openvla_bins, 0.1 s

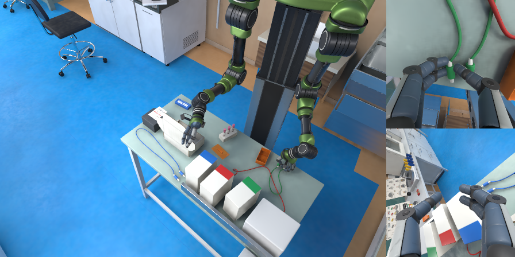R -32 74 1309, -40 92 6, -26 -17 95, 30, tips 0 -24 145, 12 24 147, -12 23 147. L 534 226 1543, 5 64 77, -81 -43 40, 8, tips 0 13 143, 12 -12 145, -12 -12 146. Base. Camera 2206, 0 -64 -77

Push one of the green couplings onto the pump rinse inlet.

128 128 128 128 128 128 62 128 128 128 128 128 128 128 128 128 128 128 128 128 128 128 0 128 128 128 128 128 128 128 128 128 128 128 128
